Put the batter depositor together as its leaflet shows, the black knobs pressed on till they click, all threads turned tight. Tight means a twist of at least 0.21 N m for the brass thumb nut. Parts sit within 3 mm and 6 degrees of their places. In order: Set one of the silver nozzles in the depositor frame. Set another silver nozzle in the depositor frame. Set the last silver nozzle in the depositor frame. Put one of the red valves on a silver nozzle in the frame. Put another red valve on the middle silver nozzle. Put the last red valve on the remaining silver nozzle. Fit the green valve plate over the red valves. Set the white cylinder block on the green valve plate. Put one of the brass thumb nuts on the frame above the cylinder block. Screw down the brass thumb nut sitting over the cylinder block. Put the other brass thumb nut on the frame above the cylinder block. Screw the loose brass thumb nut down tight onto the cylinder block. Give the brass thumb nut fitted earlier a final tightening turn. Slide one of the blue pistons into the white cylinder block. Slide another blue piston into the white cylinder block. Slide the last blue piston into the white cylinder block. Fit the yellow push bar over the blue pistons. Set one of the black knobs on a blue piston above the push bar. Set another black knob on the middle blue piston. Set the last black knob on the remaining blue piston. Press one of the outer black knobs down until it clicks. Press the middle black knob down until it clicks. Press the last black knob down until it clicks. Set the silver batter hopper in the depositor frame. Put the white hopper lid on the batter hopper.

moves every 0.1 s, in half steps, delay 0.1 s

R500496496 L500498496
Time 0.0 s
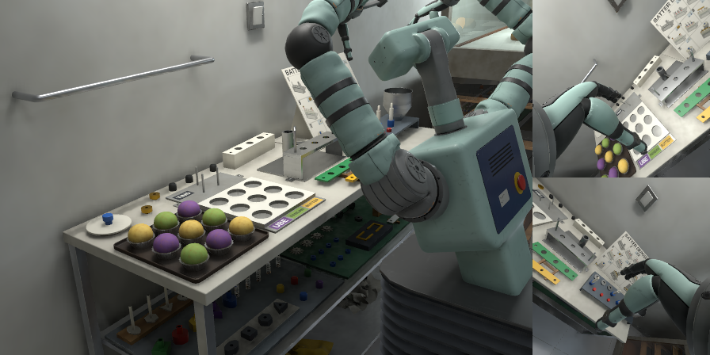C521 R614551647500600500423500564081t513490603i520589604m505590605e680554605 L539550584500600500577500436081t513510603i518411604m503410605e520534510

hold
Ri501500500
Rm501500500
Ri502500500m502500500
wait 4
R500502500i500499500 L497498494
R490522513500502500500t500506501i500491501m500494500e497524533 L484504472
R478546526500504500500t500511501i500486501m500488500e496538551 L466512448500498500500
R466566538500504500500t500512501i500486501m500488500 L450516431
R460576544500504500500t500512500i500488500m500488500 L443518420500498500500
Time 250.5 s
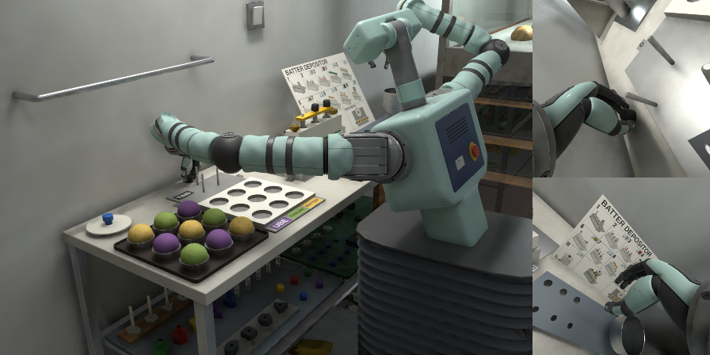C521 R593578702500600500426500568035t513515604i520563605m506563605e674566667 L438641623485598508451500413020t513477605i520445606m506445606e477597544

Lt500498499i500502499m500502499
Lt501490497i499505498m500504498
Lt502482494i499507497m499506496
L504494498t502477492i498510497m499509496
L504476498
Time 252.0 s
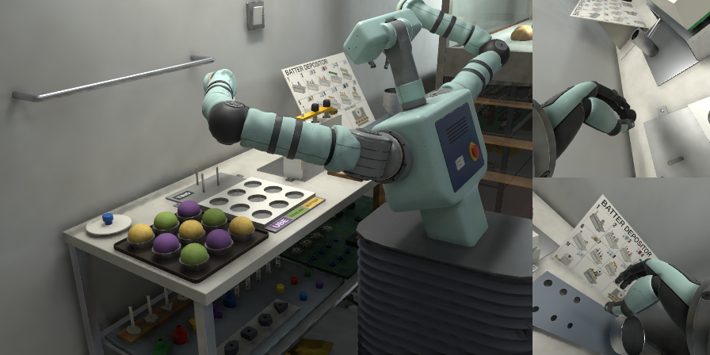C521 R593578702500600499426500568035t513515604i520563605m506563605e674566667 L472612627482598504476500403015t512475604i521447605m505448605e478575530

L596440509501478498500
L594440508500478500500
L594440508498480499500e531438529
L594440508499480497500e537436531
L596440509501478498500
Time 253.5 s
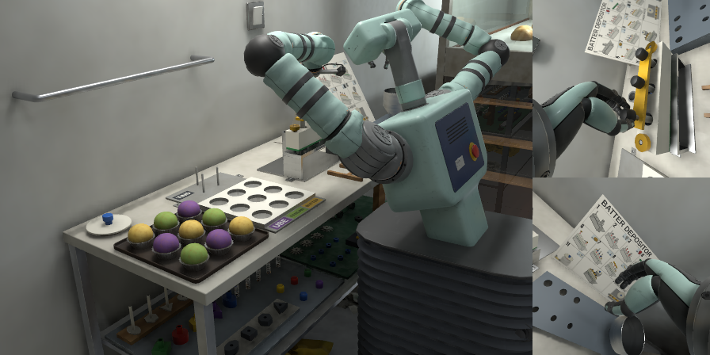C521 R593578702500600500426500568035t513515604i520563605m506563605e674566667 L524593633483599497518500402015t512475604i521447605m505448605e499543546

L501498498
hold
Lt504480493i497512496m500508497
hold
hold
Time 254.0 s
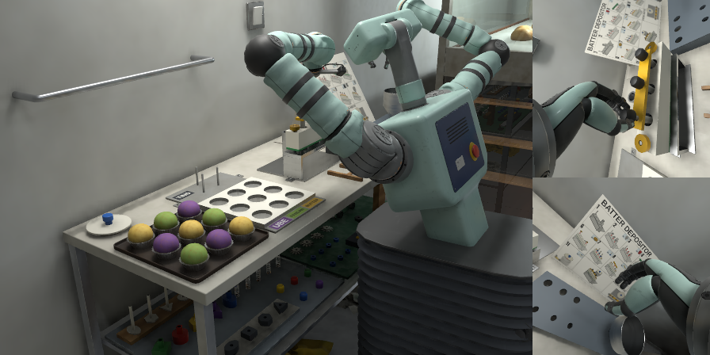C521 R593578702500600499426500568035t513515604i520563605m506563605e674566667 L524593633483599496518500402015t513475604i520447606m505448605e499543546

hold
L499498497
L498498496
hold
hold
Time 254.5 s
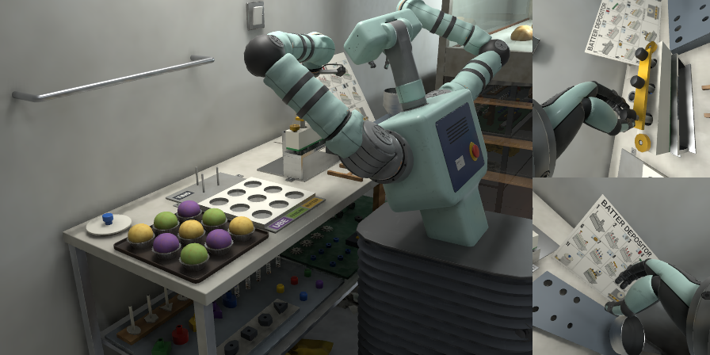C521 R593578702500600499426500568035t513515604i520563605m506563605e674566667 L524593633483599497518500402015t514475604i520447606m505448605e499543546

hold
L499500497497500501500
L498502496496500502500
L498504496t501480493
L499504497
L502506497
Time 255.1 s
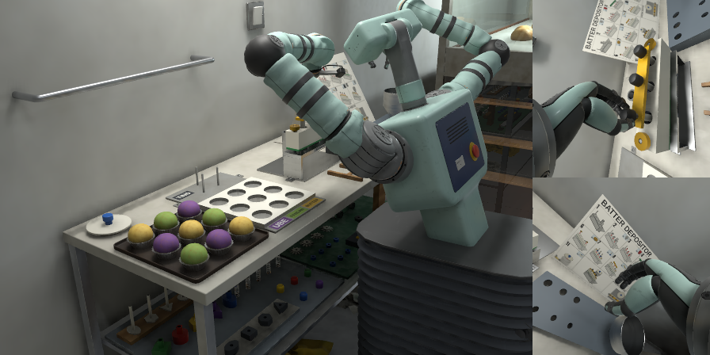C521 R593578702500600499426500568035t513515604i520563605m506563605e674566667 L523594633482598495518498402015t513475604i520447606m505448605e499543547

L502506497
L499508497
L499512497498500499500
L499514497
L498510499
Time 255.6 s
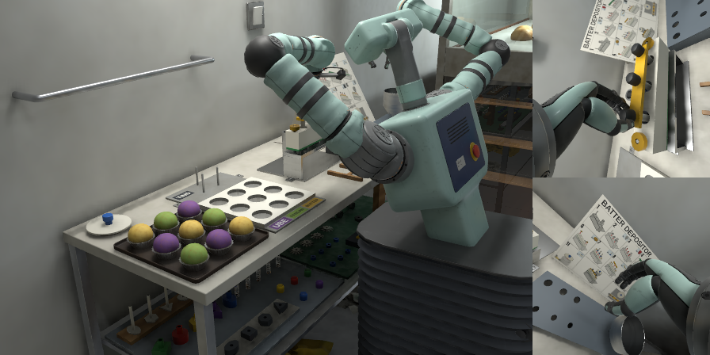C521 R593578702500600500426500568035t513515604i520563605m506563605e674566667 L524596633483598494518498402015t512475604i520447605m505448605e498543547

L499504497
hold
hold
hold
hold
Rt513505500i501509500m500504501
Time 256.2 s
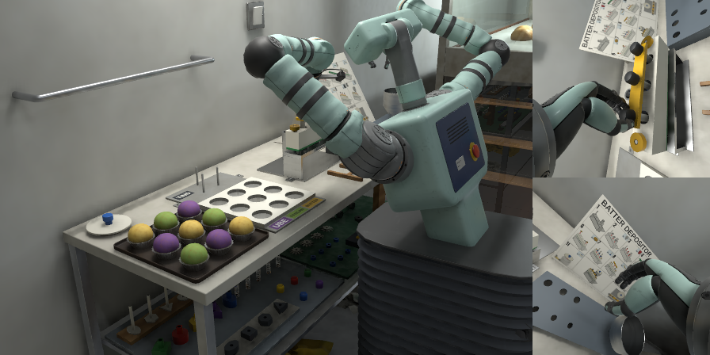C521 R593578702500600500426500568035t513515604i520563605m506563605e674566667 L524597633483598494518498402015t512475604i520447605m505448605e498544548

Rt534523494i502527497m500521502
Rt544541481i502546486m499541497
Rt533554467i501544481m498554485
Rt503556461i501532480m498542483
Rt491538472i500515487m499526483
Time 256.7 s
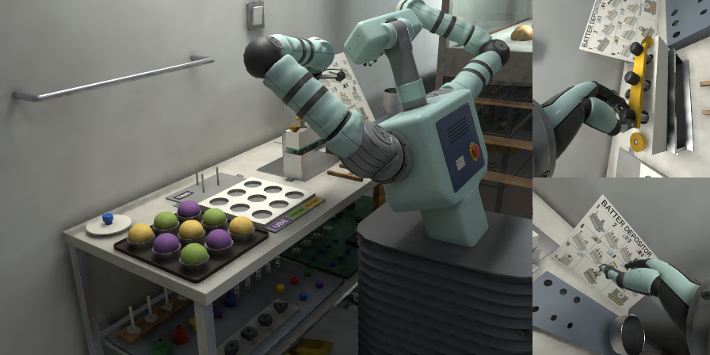C521 R593578702500600500426500568039t561558584i522610592m505610601e674566667 L524597633482598494518498402015t512475604i520447605m505448605e498544548

Rt487521484i500504496m499507494
Rt493504499i497491508m499494504
Rt496489508i492466521m499462516
Rt491476512i493440522m500426501
Rt482465508i495433512m502422470
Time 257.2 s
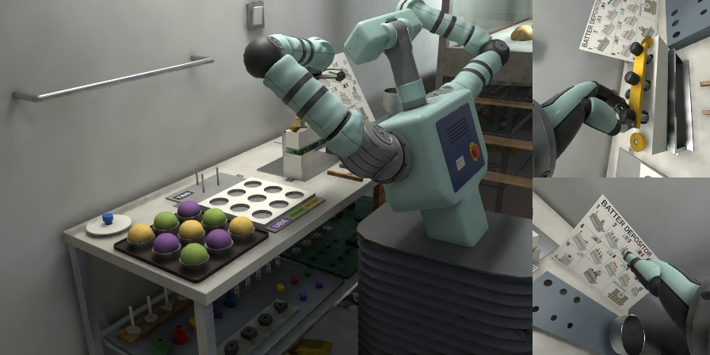C521 R593578702500600499426500568008t547581569i517600599m503603602e674566667 L524597633482598494518498402015t512475604i520447605m505448605e498544548

Rt473460497i499452502m502448461
Rt479471496i500477497
Rt487482495i500494499
Ri500497499m500499495
R497498493i500496499m500500496 Lt503485495i499509497m500506498
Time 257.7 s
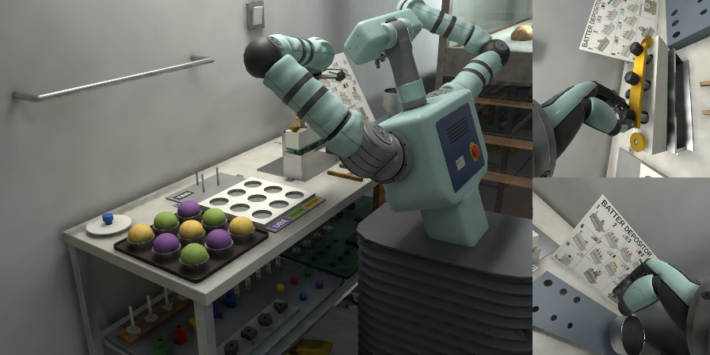C521 R593578702500600500426500568000t520539569i514544606m505536566e674566667 L524597633482598494518498402015t512475604i520447605m505448605e498544548

R477502476500492500500t498499499 Lt501495499i500503499m500502499
R454504454500486500500 L500504496t500501500i500499500m500499500
R438508437500482500500i500499500 Lt500501500i500498500
R430510427500478500500 L498500496t500501500i499498500m500498500
R427510422500476500500 Lt500502500i500497500m500497500
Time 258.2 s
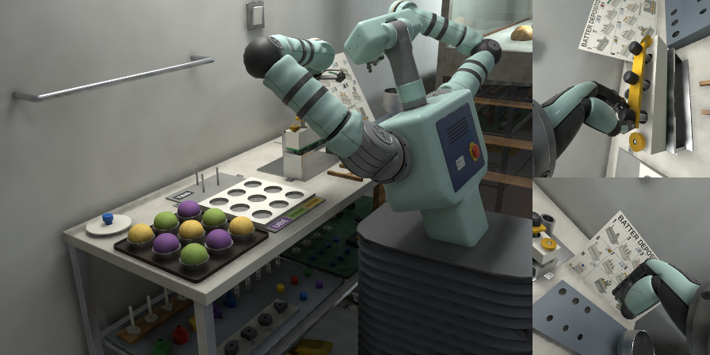C521 R582580692501600500419500559000t518537568i514540605m505536563e670566672 L524597633483598494518497402019t512477604i520446605m505446605e498544548

R425512421499476502500 Lt500505500i500493500m500493500
R425512421499476502500e396536576 L501494498t500507500i500490500m500492500
R425512421499476502500 L501488498i500490500
R425510421499476502500 L500470496t501503500i500496500
R425510421500476500500 L496452488500498500500i500501500
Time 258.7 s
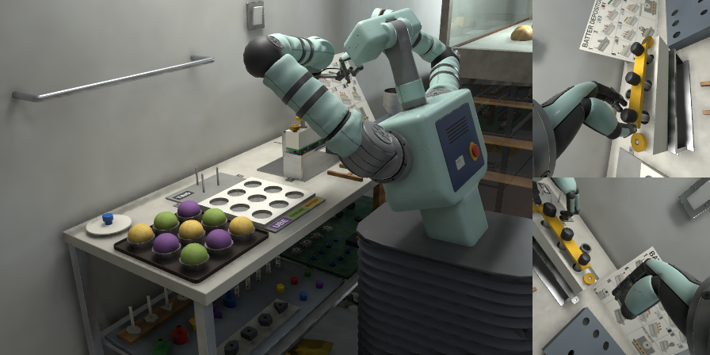C521 R561584671500600500408500539000t518537568i515540604m505536563e645574690 L523596633483598494518497402035t512484604i520435605m505438605e498543548

R426510419500476500500 L482452462503492499500
R426510419499476502500 L467462433504486498500
R425512421499476502500 L454474413502480497500e476514418
R425512424499476502500 L448482407502478497500
R427512425499476502500 L445486405502478497500
